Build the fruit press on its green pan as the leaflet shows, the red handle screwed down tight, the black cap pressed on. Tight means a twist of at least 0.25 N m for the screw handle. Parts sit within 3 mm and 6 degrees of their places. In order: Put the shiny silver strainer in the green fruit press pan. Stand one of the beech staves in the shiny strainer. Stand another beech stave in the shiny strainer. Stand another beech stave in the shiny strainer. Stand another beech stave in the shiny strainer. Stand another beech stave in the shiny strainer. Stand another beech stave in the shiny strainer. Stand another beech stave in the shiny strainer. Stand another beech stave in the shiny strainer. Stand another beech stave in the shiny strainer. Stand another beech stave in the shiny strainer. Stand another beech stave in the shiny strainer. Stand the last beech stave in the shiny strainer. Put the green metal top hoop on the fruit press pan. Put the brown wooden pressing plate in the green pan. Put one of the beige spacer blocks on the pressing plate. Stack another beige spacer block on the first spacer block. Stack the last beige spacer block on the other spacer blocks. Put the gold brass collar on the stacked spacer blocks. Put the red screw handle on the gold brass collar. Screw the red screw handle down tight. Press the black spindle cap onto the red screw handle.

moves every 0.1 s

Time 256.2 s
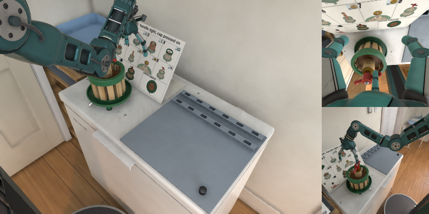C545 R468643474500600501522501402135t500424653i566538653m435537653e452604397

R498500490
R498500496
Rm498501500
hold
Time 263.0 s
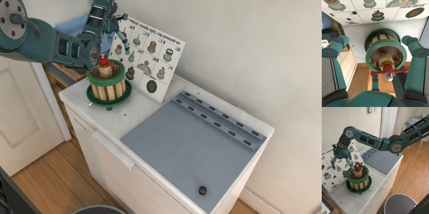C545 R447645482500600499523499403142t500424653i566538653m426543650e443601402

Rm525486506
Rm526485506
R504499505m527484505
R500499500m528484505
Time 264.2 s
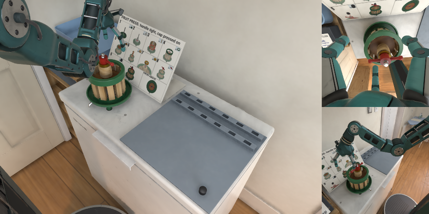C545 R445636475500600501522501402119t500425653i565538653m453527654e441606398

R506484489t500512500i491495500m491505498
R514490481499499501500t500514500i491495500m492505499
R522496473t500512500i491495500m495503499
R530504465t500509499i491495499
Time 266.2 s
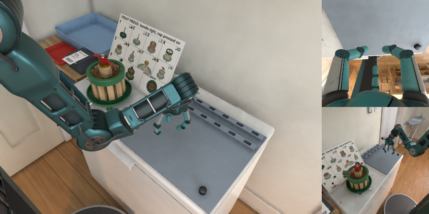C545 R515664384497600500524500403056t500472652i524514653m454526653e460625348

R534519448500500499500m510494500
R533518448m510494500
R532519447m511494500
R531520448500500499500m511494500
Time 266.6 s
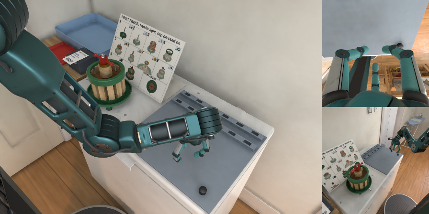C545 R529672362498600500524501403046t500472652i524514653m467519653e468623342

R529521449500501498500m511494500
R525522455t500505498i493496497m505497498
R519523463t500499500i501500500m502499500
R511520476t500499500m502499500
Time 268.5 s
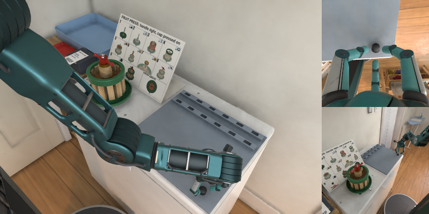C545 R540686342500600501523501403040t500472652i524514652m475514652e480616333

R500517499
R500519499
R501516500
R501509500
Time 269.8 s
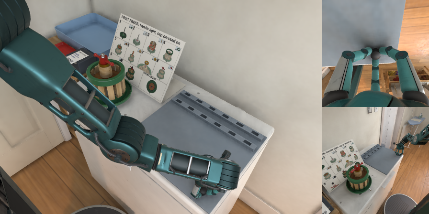C545 R540694342500600501523501403022t500481653i517510653m483510653e483614332

Rt500506496m509495494
hold
hold
R500490500m508496496
R500481501
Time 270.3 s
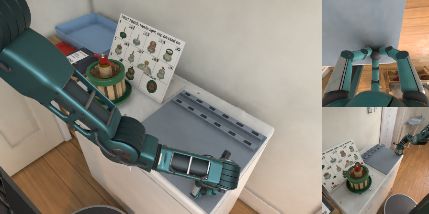C545 R540692342500600501523501403021t500481652i516509652m483510652e482614332

R499477504
R497478508
R491477518500499500500
R484476528500498500500
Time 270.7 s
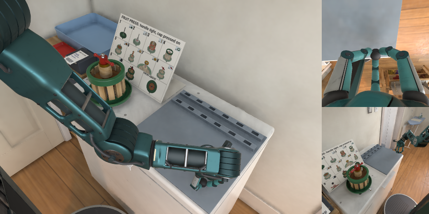C545 R539683345500600501523501403021t500481652i516509652m483510652e477618335

R477476538500498500500
R472476545500498501500
R468477549500497501500
R467478550500497500500
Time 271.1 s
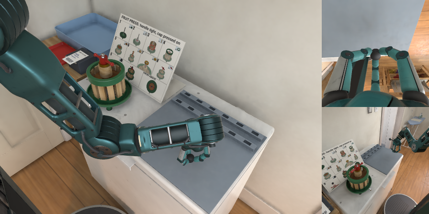C545 R527672363500600500527500404021t500481652i516509652m483510652e467623341

R466479549500498500500
R466479547500498501500
R465479547500497501500
R465479547
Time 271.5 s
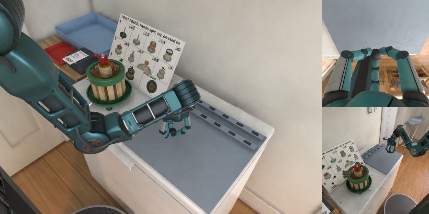C545 R512663383500600499530499405021t500481652i516509652m483510652e458626347

R464479547501498500500
R464479547501498500500
R464479546501497501500
R464478546501497501500
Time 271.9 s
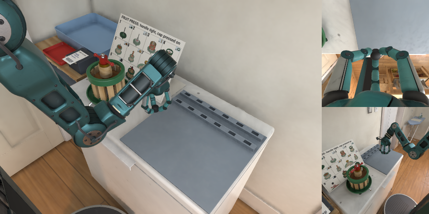C545 R497654403500600500533499406021t500481652i516509652m483510652e454626353

R463478545
R463478545501498500500
R463478545501497500500
R462478545
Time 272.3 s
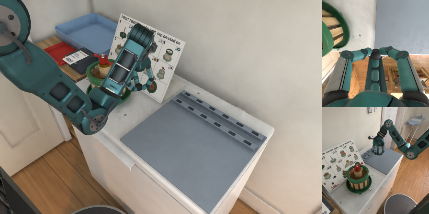C545 R481645422501600500537500407021t500481652i516509652m483510652e453624363

R461478544500498501500
R461479544500498501500
R461479544501498501500
R460480543501498500500
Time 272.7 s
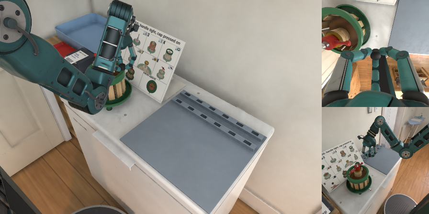C545 R464636441500600500539500408021t500481652i516509652m483510652e450619377

R461481541501498500500
R462485539501498500500
R467491533
R474497526500499500500
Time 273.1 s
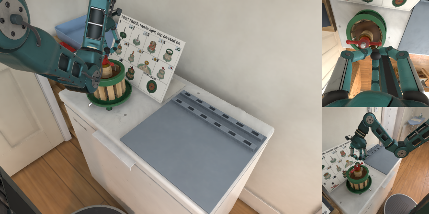C545 R448630457500600500542500409021t500481652i516509652m483510652e444612390

R483503517
R491508509
R496508504t500506497i492495496m507495497
R498504502
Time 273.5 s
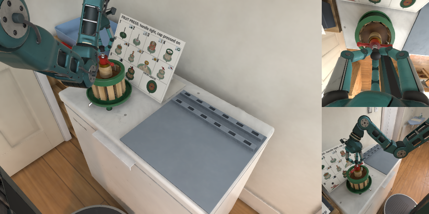C545 R442632462500600500542500409021t500482652i516509652m483510652e442611392

R499502500501499500500
R500501500
hold
hold
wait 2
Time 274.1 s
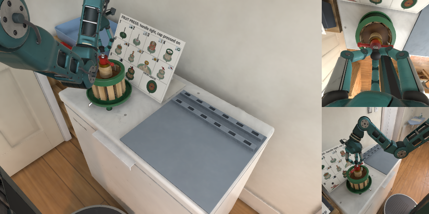C545 R442632462500600500543500410021t500482652i516509652m483510652e442611392

R500500499
hold
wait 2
R500503500
R500507500
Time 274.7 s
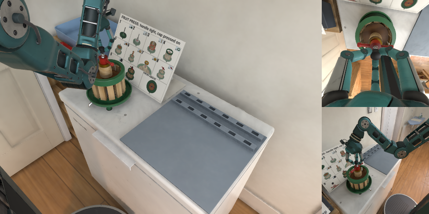C545 R442633462500600501543500410021t500482652i516509652m483510652e442611391

R500510500
R500510500
R500509500
R500508500
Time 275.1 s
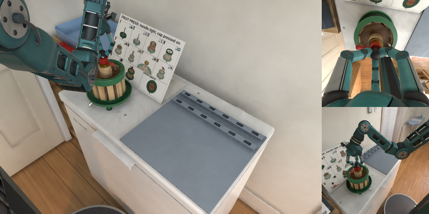C545 R442637462500600500543500410021t500482652i516509652m483510652e441613390

hold
hold
hold
R500503500t500511495i486491492m513492493
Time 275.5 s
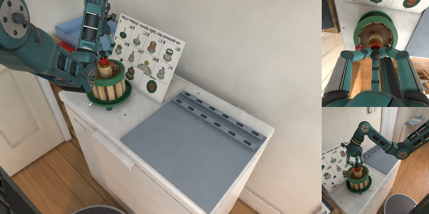C545 R442638462500600501543500410021t500482651i516509652m483510652e441613389

R500505500t500517491i479487486m521487487
R500506499i478487486m521487487
R500507499
R501508500i479487487m520488488
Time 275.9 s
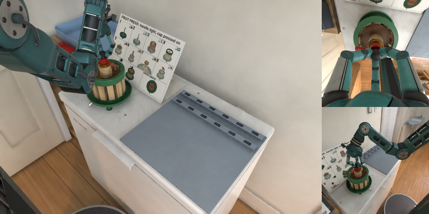C545 R442639462500600501543501410019t500483650i516509651m484509651e441613389

R501509500i479487487
R500509499
hold
hold
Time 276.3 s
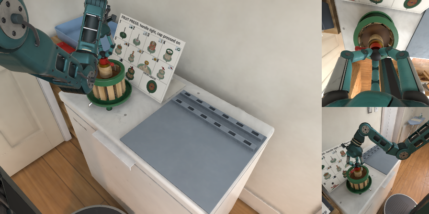C545 R442639462500600502543501410018t500483650i516509651m485509650e441613389

R501506499t500510496i485490492m514492494
R500503499t500507498i489493495m509494497
R500501500t500504499i492495497m506496498
R500499499t500503499i494496498m504497499
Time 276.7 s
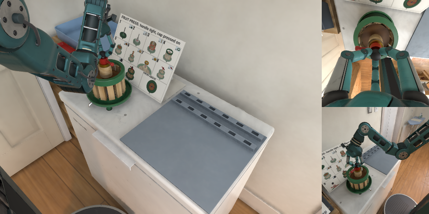C545 R442639462500600501543501410020t500482651i516509652m484509652e441613389

R500496499t500502499i496497498m503498499
R500494499t500501499i497497498m502499499
R500491500i497498498m501499499
R500488499t500501500i498498499m501499500
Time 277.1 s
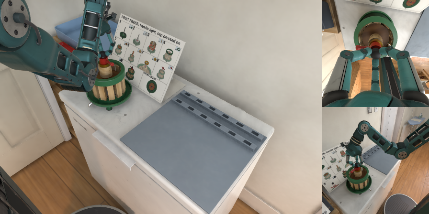C545 R442637463500600500543500410023t500481652i517510652m482510652e441613390

R500488499i498498499m501499499
R500491499i499498499
R500495500i499500500m501499499
hold
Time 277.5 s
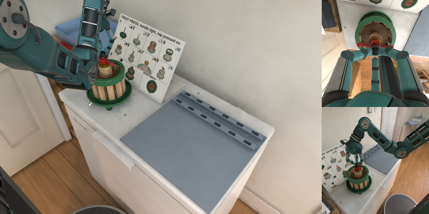C545 R442633462500600501543500410020t500482652i515509651m484509651e441612391

Rt500503501i498499501m502499501
hold
Rt500504501i497498501m502499501
Rt500505500i496498500m504498500
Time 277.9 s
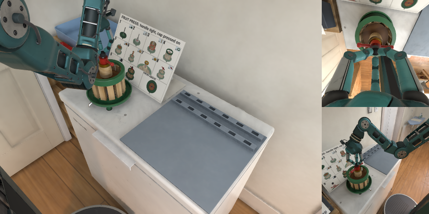C545 R442633462500600501543500410014t500486653i513508653m486508652e442611391

Ri496498500m504498500
Rt500502499i499499499m501499499
R500496500t500495500i504502500m496502500
R500488499t500479502i518510502m482510502
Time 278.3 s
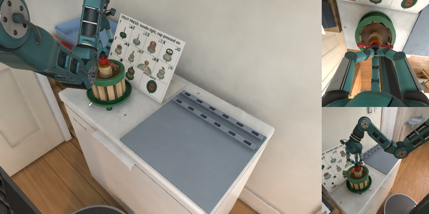C545 R442632462500600500543500410014t500485653i513508652m486508652e442611391

R502481494501501501500t500467501i531518501m470517501
R504479486503501501500t500467500i530517500m471517500
R506480477505501501500t500478498
R508482467506501501500
